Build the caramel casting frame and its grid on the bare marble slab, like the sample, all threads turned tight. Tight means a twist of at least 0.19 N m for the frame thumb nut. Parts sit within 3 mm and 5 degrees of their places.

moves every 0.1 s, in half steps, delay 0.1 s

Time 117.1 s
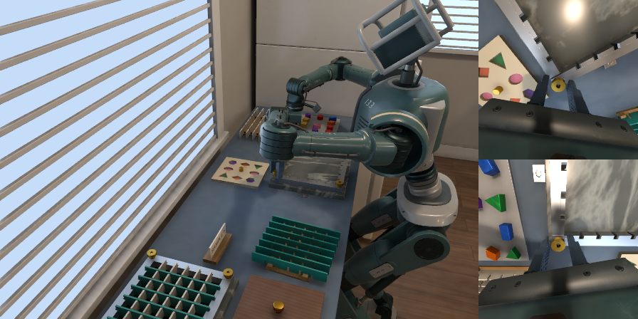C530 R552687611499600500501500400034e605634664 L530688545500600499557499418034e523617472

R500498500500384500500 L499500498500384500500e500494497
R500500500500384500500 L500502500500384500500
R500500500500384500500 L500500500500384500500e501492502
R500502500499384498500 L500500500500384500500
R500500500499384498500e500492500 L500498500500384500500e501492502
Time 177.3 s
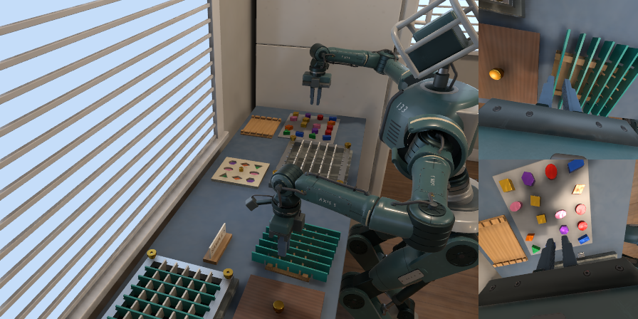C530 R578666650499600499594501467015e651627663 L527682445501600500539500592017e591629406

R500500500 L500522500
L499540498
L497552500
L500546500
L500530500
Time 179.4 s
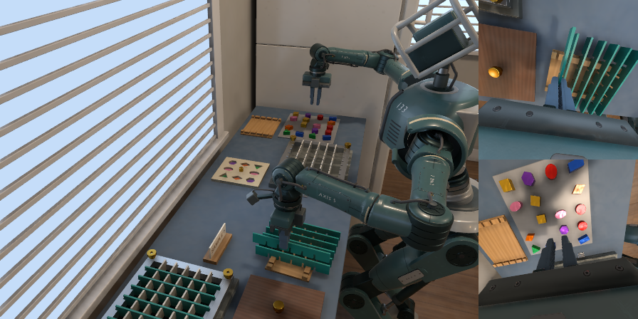C530 R578666650499600499594501467015e651627663 L528679449501600500539500592003e590628406

L529498614500498500500
L532500622502496499500e439480538
L532502622502496499500
L532500622
L533500623502496499500
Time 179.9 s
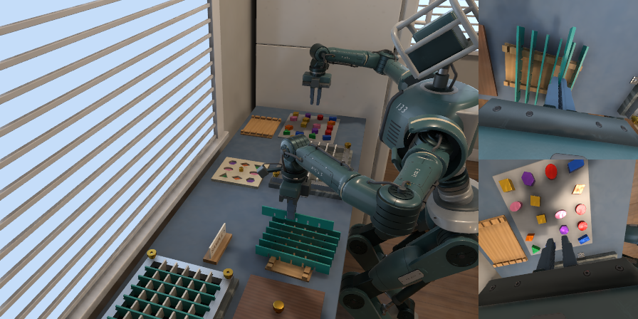C530 R578666650499600499594501467015e651628663 L536678478501600499536500593003e576624415

L533500623
L533500623500496500500e425476588
L533500623e428476602
L531498623500496500500e437478608
Re503494500 L532500622502496499500e447484616
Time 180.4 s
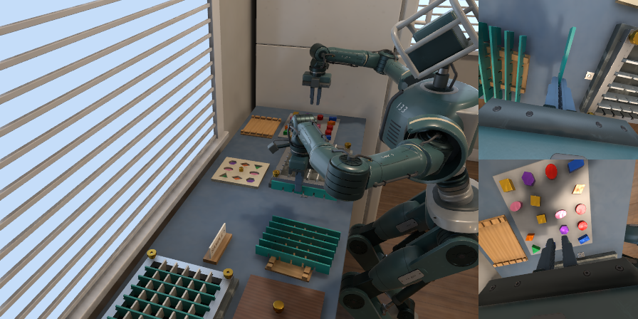C530 R578666650499600500594501467015e651627663 L545678511500600499534501594003e555619437

L532500622
L532502615503498500500
L527508601503496500500
L518514573
L510516545
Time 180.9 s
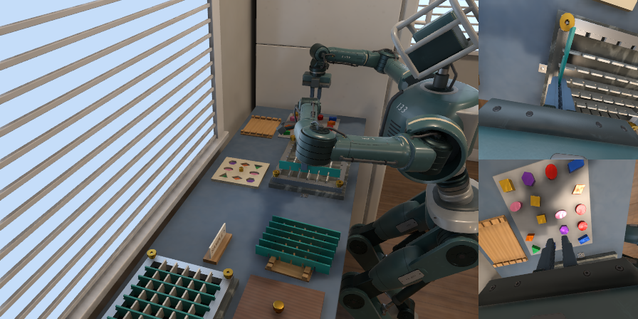C530 R578666650499600499594501467015e651627663 L554679541501600499531501595003e545616468

L504512519500500500500
L502504506
hold
hold
hold
hold
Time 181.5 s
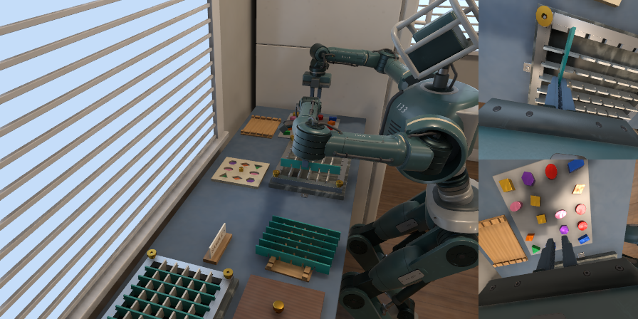C530 R578666650499600499594501467015e651627663 L555682548501600499530501595003e544618474

L500502500
L500504500500502500500
L500508500500504500500
L500510500
L500510500
L500510500
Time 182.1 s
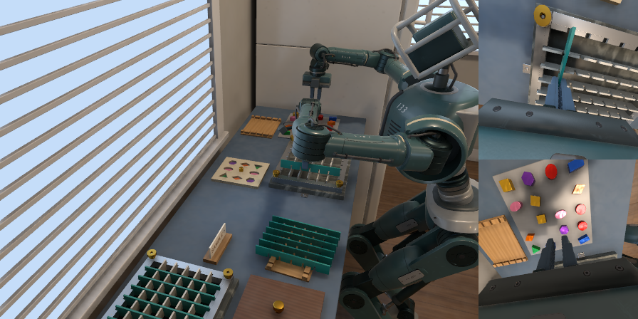C530 R578666650499600499594501467015e651627663 L555683548501600499532500595003e544619474

L500510500
L500510500
L499510498e500498500
L499510498
L500510500
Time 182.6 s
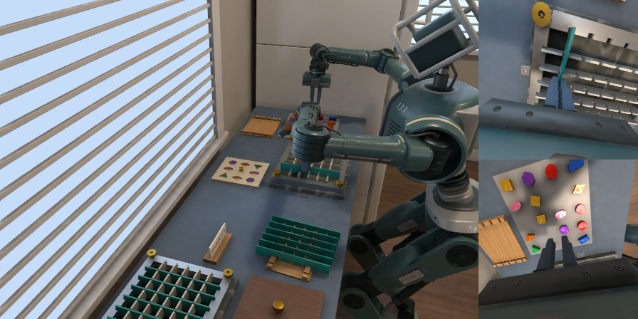C530 R578666650499600499594501467015e651626663 L555686547501600499532501595003e544620475

L501512502
L500512500
L500510500
L500510500
L500510500
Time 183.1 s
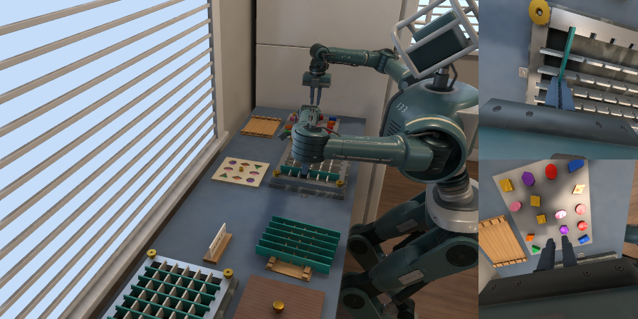C530 R578666650499600499594501467015e651626663 L555689548501600499532500595003e544621475

L500510500
L500510500
L500506500
L500502500
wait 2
L500502500500500500511
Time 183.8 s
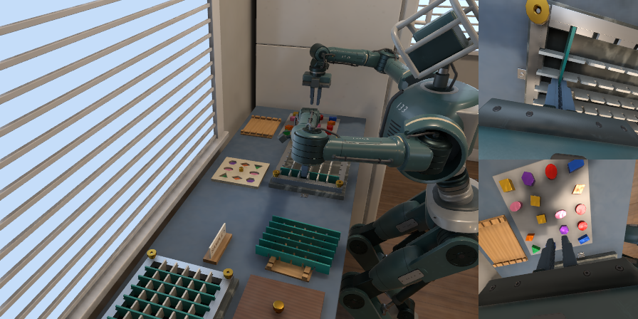C530 R578666650499600499594501467015e651626663 L555691547501600499532501595003e543622475

hold
hold
hold
L499486498
L499462496
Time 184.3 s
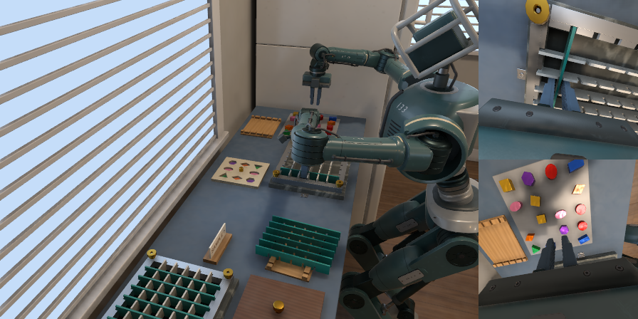C530 R578666650499600499594501467015e651626663 L555691547501600499532501595014e543622475

L496452481
L489460456
L480476426500502500500
L473490399e523492393
L471498383500504500500
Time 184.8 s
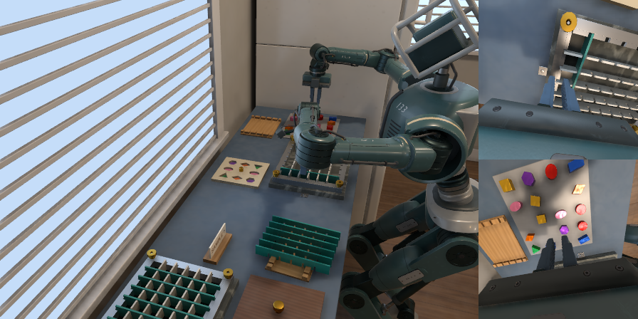C530 R578666650499600499594501467015e651626663 L552682536500600500533500594014e545618465

L469500380
L468502378
L468502378497502500500
L471500379497504500503
L469500380500504500500e575514412
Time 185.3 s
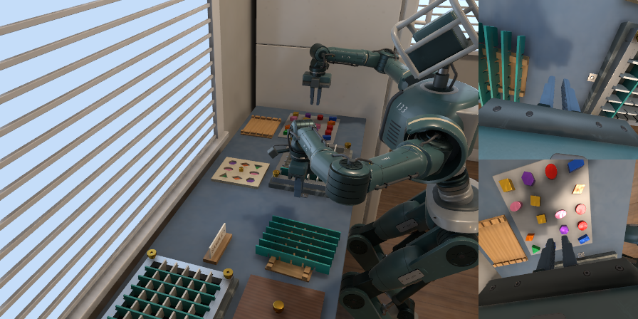C530 R578666650499600499594501467015e651626663 L544682503501600500535500594014e558621433

L469500380e579512422
L468500378498502501500
L468500378497504500500
L468500378
L471504386500502500500
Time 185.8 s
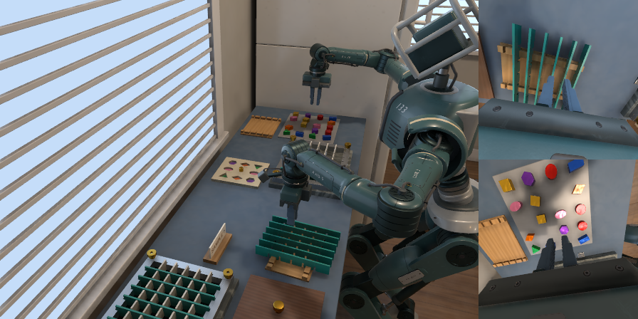C530 R578666650499600499594501467015e651627663 L535682471501600500538499592017e578626413

L474512401
L481518428498502501500
L488522459
L495518482
hold
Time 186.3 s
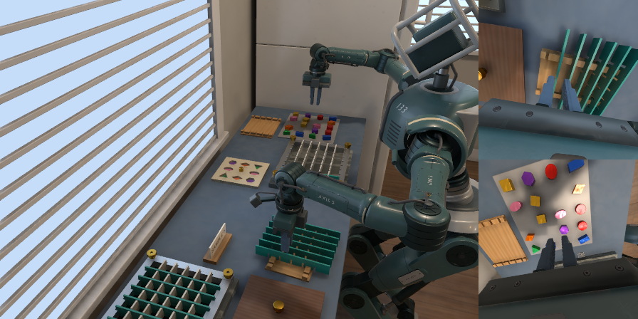C530 R578666650499600499594501467015e651627663 L530686451501600500539500592017e590629406

hold
hold
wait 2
L498500501
hold
L498500501
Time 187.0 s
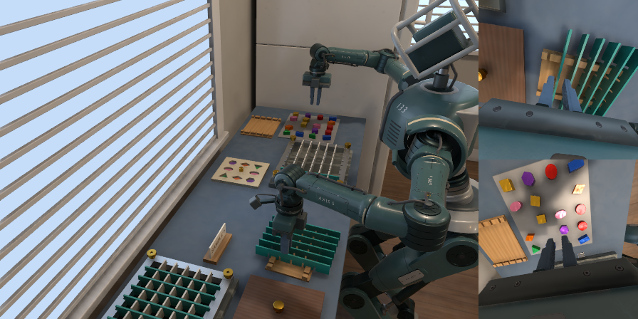C530 R578666650499600499594501467015e651627663 L530686451501600500539500592017e590629406

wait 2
L502506499
L502516499
L502528499
L500534500
L500530500
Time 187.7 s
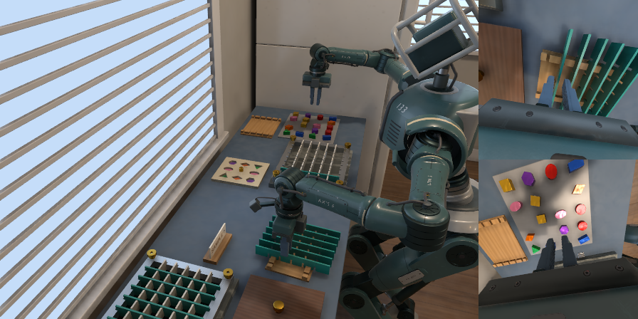C530 R578666650499600499594501467015e651627663 L530690451501600500539500592017e590629406

L500520500
L500510500
hold
hold
L500500500500500500483
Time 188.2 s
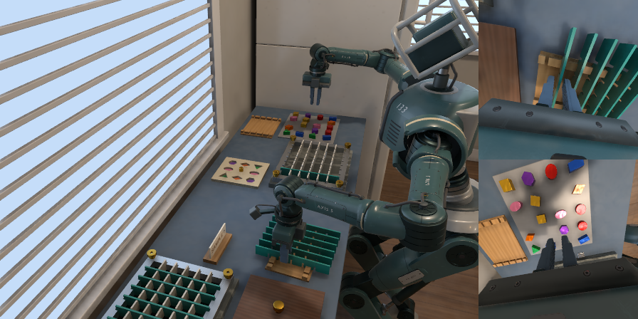C530 R578666650499600499594501467015e651627663 L530694451501600500539500592017e589630407

hold
hold
hold
hold
hold
L500478500
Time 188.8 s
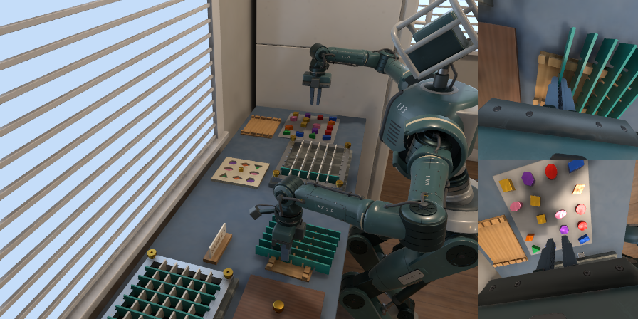C530 R578666650499600499594501467015e651627663 L530694451501600500539500592003e589630407

L501454502
L502430506
L504424517
L512446541
L519476568
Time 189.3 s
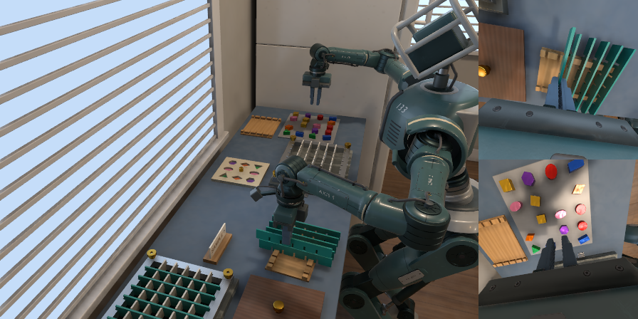C530 R578666650499600499594501467015e651627663 L530680454500600500539500592003e589629407

L524494596499498498500e454484525
L529500617500496500500e439476536
L532500625
L532500625502496499500
L532500625
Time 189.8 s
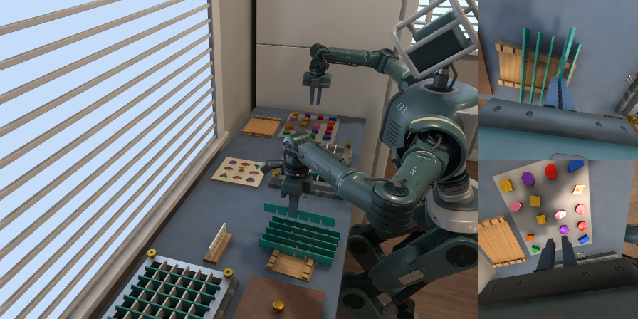C530 R578666650499600499594501467015e651627663 L538678482500600499537501593003e576624415

L532500625502496499500e422476580
L533500623e426474589
L532500625503496500500e431478600
L532500625e438482613
L532500625500496500500
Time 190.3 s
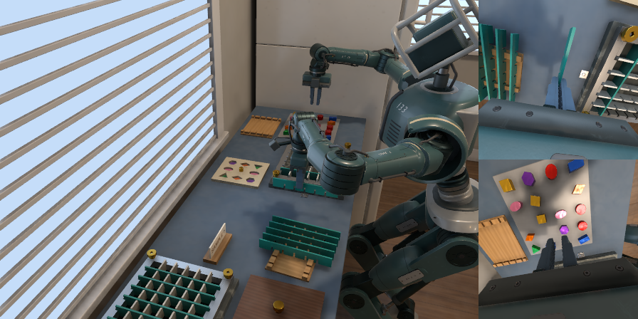C530 R578666650499600500594501467015e651626663 L547678515501600499534500594003e555618438

L532500625
L533500623502498499500
L530502616503496500500
L526506602e491496605
L519514575e497500576
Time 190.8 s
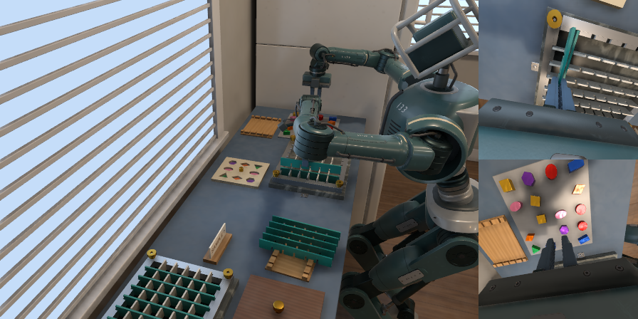C530 R578666650499600500594501467015e651626663 L556679547501600499531501595003e545616471

L511518546
L504512519
L499504506
hold
hold
hold
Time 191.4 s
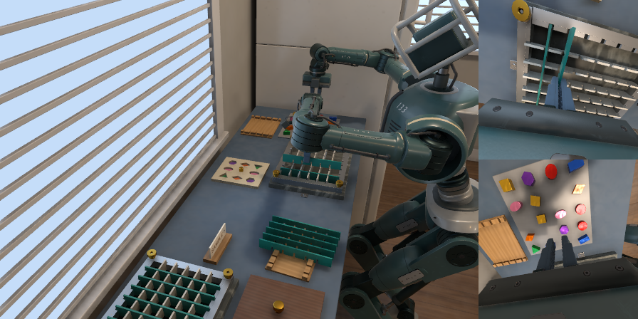C530 R578666650499600499594501467015e651626663 L558682555500600499531500595003e544617483

hold
L499498498
L500498497
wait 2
L498500501500498500500
hold
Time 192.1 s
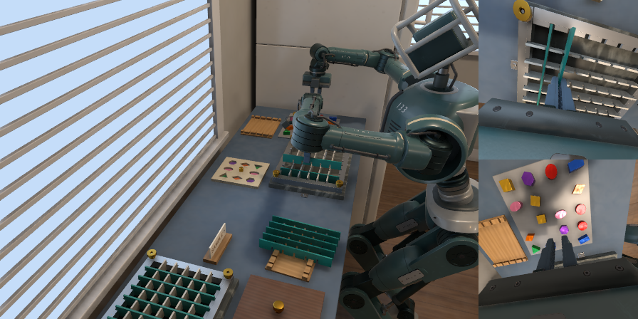C530 R578666650499600499594501467015e651626663 L558681555500600499531500595003e544617482

L500502500
L502506499499504498500
L500508500
L500510500
L500510500
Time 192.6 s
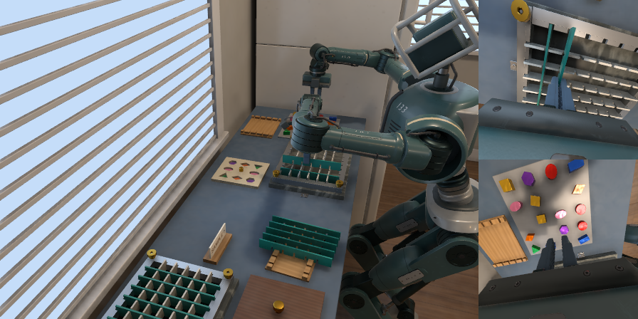C530 R578666650499600499594501467015e651626663 L558683555501600499532501595003e544617482

L502510499
L500510500
L500510500
L500510500
L500510500
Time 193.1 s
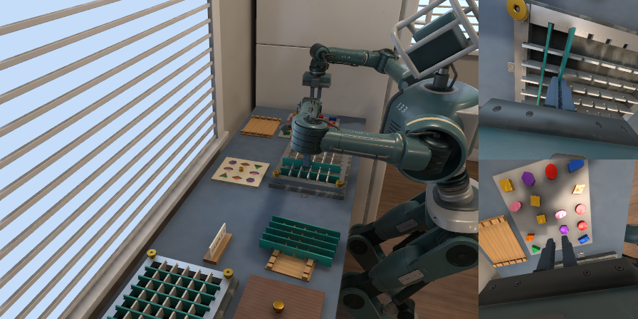C530 R578666650499600499594501467015e651626663 L558685555501600499532501595003e544619483

L500510500
L500512500
L500512500
L500510500
L500510500
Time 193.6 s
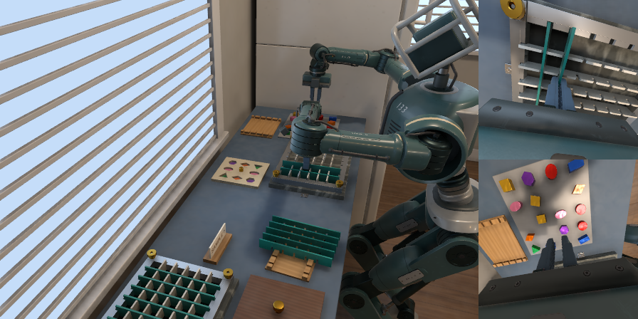C530 R578666650499600499594501467015e651626663 L558688555501600499532501595003e544620483

L500510500
L500510500
L500510500
L500508500
hold
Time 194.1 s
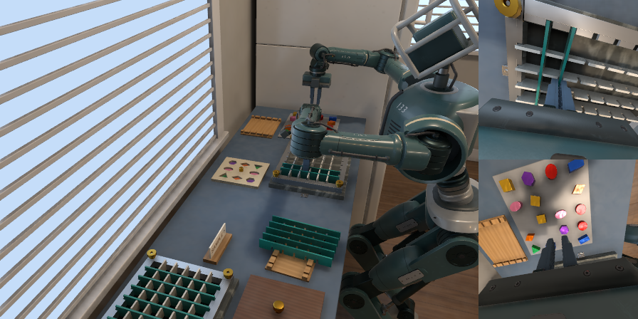C530 R578666650499600499594501467015e651626663 L558691555501600499532501595003e544622483

hold
L500500500500500500500
hold
hold
hold
L500500500500500500511
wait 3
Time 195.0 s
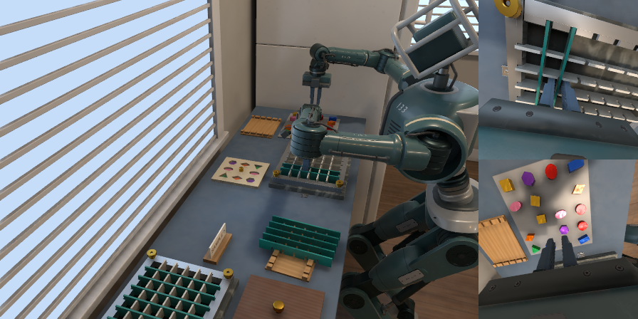C530 R578666650499600499594501467015e651626663 L558691555500600499532501595014e544622483

L500492500
L499470496
L496454483
L488458459
L481472432500502500500
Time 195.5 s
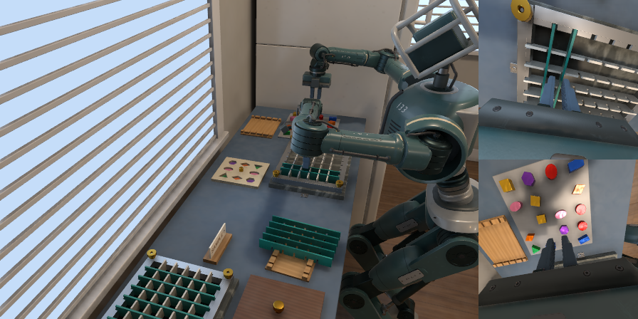C530 R578666650499600499594501467015e651626663 L557684553500600499532501595014e544619481

L475488402
L471498386499504498500e519498381
L468502378e530500373
L468500378500502500500e542504380
L469500377500502500500
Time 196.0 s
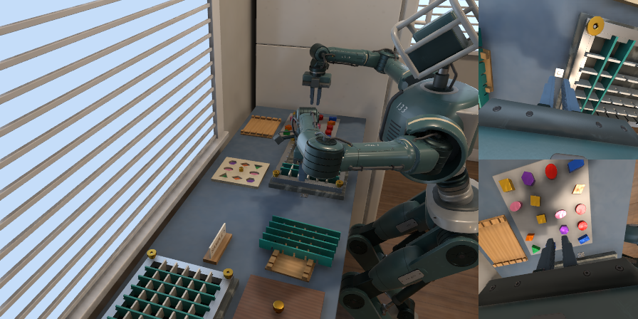C530 R578666650499600499594501467015e651626663 L550682525501600500534500594014e548618454

L471500379500504500503
L471500379
L469500377497502500500
L469500377497504500500
L468500378
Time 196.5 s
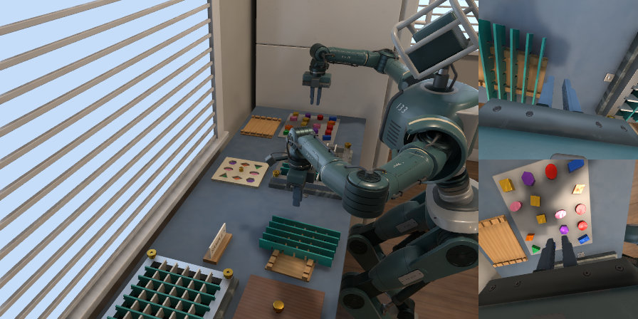C530 R578666650499600499594501467015e651627663 L541682492501600500537500593017e565623424

L468500378498502501500
L470504384498502501500
L475510395
L480518416500502500500
L487522450
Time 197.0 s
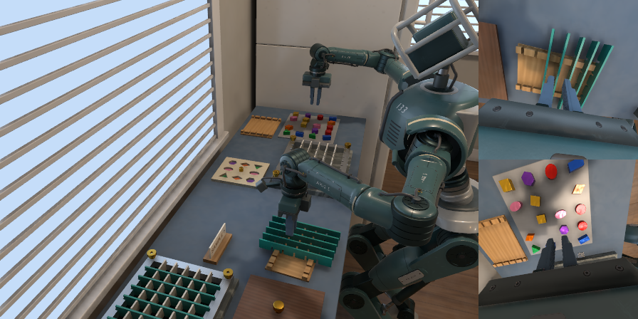C530 R578666650499600499594501467015e651627663 L534683462501600500539500592017e584628409

L494518477
L497510492
hold
hold
hold
hold
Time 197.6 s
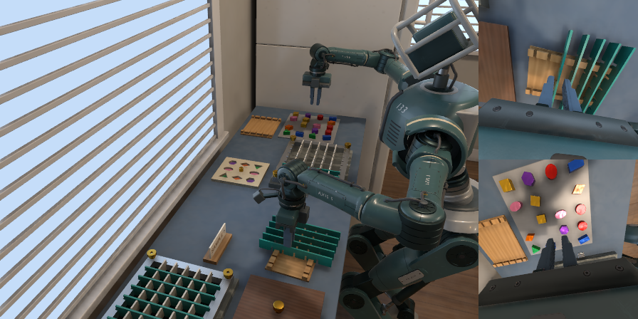C530 R578666650499600499594501467015e651627663 L532687457501600500539500592017e588629407

hold
L501500502
hold
L501500502
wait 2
L500506500
L500516500
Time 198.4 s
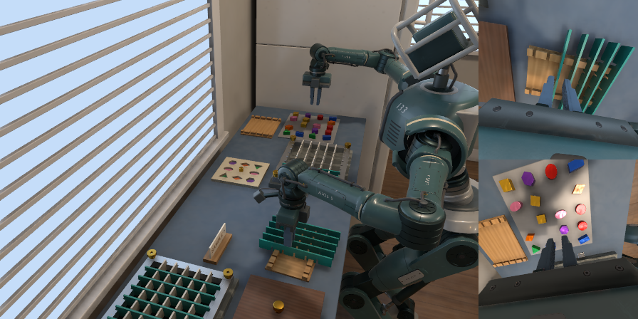C530 R578666650499600499594501467015e651627663 L533687458501600500539500592017e588629407

L500528500
L499536498
L499530498
L500520500
hold
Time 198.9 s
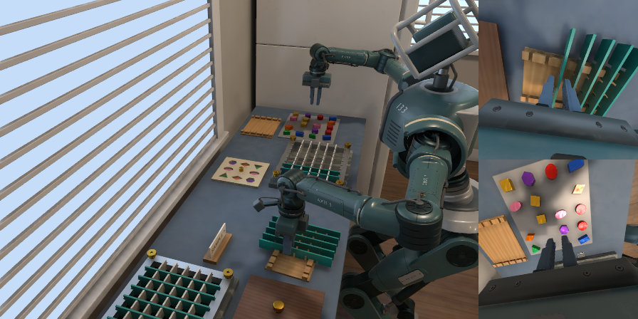C530 R578666650499600499594501467015e651627663 L532694457501600500539500592017e587630408

L500504500
L500500500
L500500500499500498483
hold
hold
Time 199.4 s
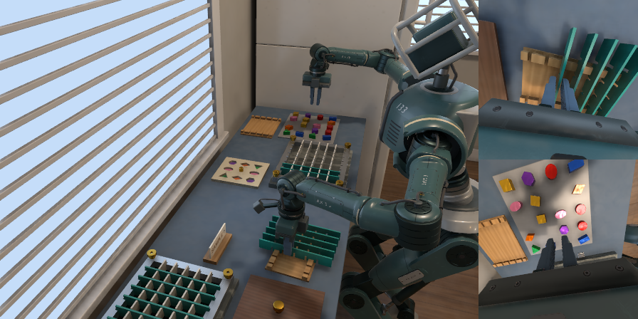C530 R578666650499600499594501467015e651627663 L533695458502600500539500592007e587630408

hold
hold
hold
L500478500
L501454502
L502430506
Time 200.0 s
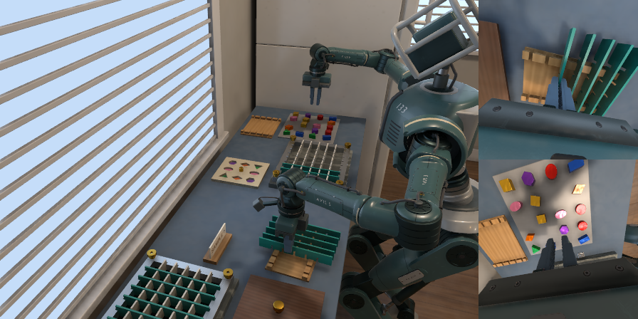C530 R578666650499600499594501467015e651627663 L532691457501600500539500592003e587629408

L506422515500500500500
L512444541e481486511
L518476571e465482520
L523496599500498500500e445478534
L528500615500496500500
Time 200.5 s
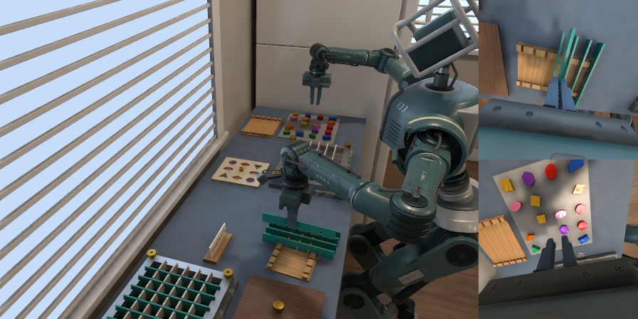C530 R578666650499600499594501467015e651626663 L536678469501600499539500592003e583626410

L532500625500496500500
L533500626
L532500625502496499500e420476584
L532500625e424474593
L532500625503496500500e431478603
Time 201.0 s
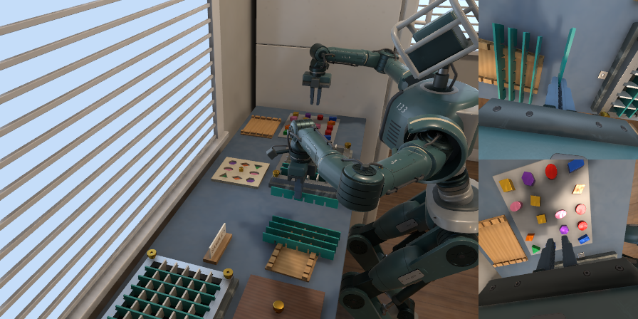C530 R578666650499600499594501467015e651626663 L544678502501600498536501593003e563620427

L531500627e436486611
L531500627502496499500e446484621
L533500626
L532500625501496502500
L531500623
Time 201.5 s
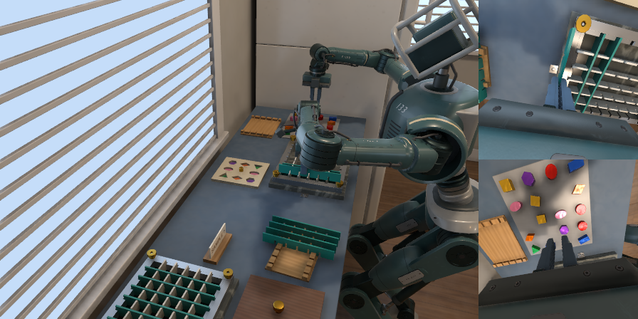C530 R578666650499600499594501467015e651627663 L553678535501600499533501594003e547615458

L529502617502496499500
L525506605
L519514575e504502575
L511518546501500502500e505504548
L502512520
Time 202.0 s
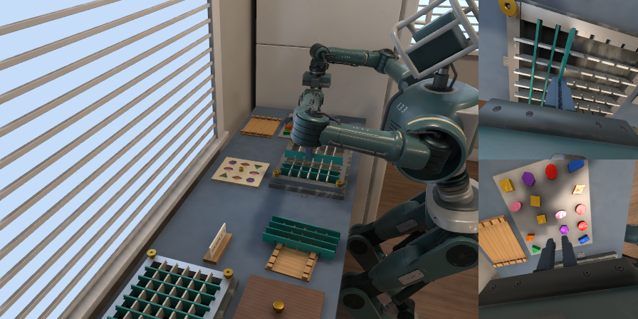C530 R578666650499600499594501467015e651626663 L560681561501600499531501595003e545616488

L499504506
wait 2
L500500500
hold
L500504500
L500506500500502500500
L500508500
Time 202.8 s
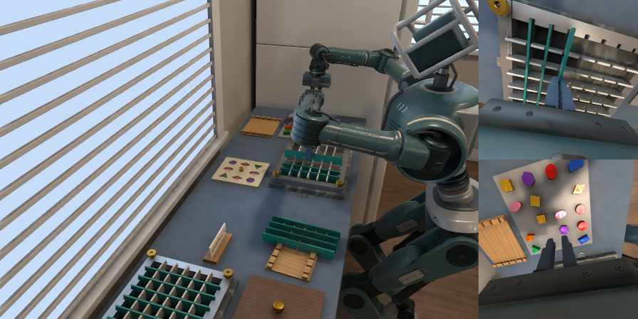C530 R578666650499600499594501467015e651626663 L560682563501600499531501595003e545617490

L500510500
L500512500
L500510500
L500510500
L500510500
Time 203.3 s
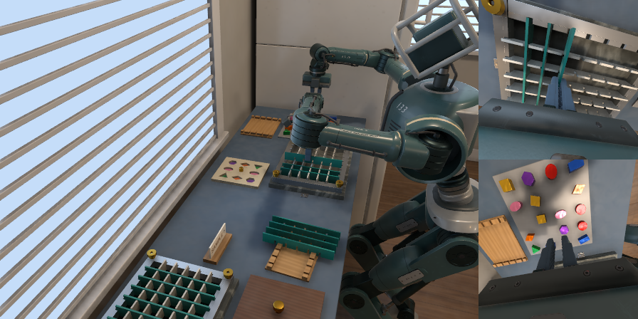C530 R578666650499600499594501467015e651626663 L560684563501600499532501595003e545618491

L500510500
L500510500
L500510500
L500510500
L500510500
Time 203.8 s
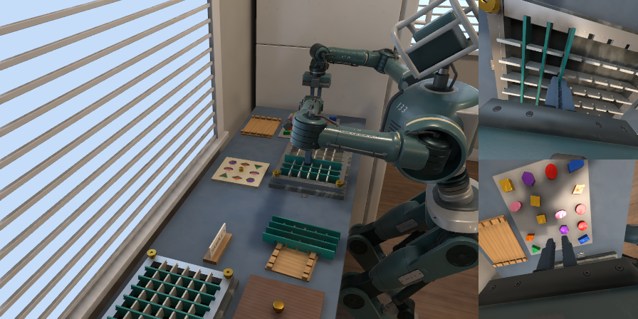C530 R578666650499600499594501467015e651626663 L560687563501600499532501595003e545620491

L500510500
L500510500
L500510500
L500510500
L500510500
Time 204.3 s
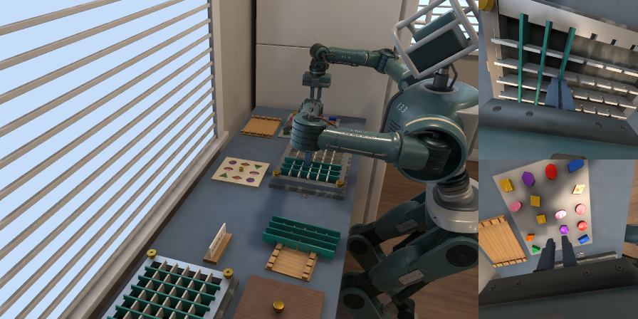C530 R578666650499600499594501467015e651626663 L560690563501600499532501595003e545621491

hold
hold
L500502500
hold
L500502500500500500511
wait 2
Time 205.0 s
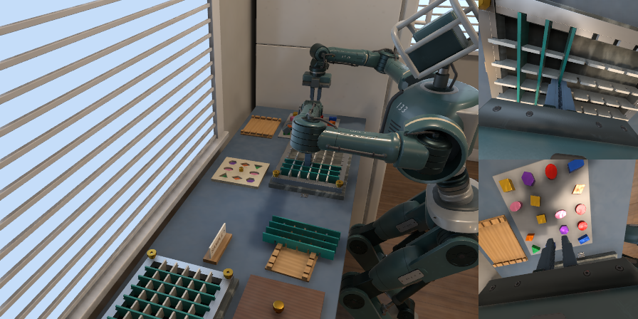C530 R578666650499600499594501467015e651626663 L560691563501600499532501595006e545622491

hold
L500496500
L499474498
L497452490
L493454466500502500500e499470464
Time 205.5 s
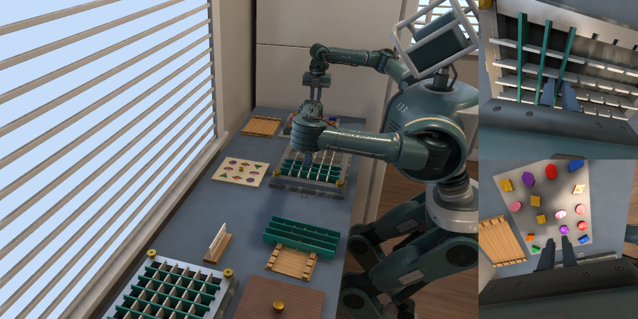C530 R578666650499600499594501467015e651626663 L560689563501600499532501595014e545621491

L486468439e498474438
L477484409500502500500
L471496386500502500500
L468500378500502500500
L469500377500504500500
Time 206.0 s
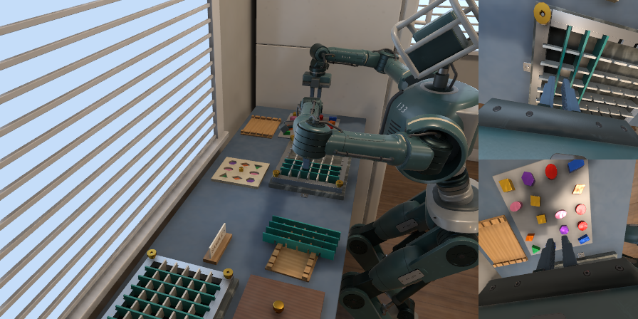C530 R578666650499600499594501467015e651626663 L555682544501600500533500594014e544617470

L469500377e538502377
L469500377497502500503
L469500377497502500500
L468500375500504500500
L469500377
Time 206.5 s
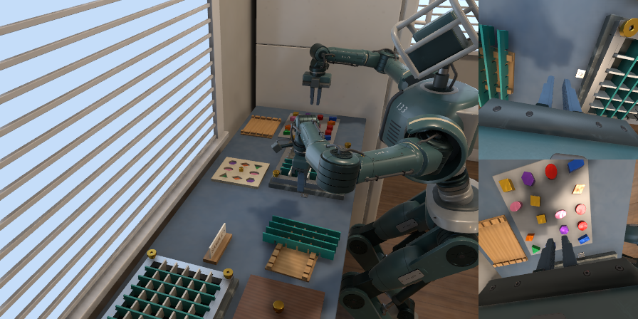C530 R578666650499600499594501467015e651626663 L547682511501600500536500593017e555619437

L469500377497502500500
L469500377497502500500
L471502379
L473508389498502501500
L476516407498504501500
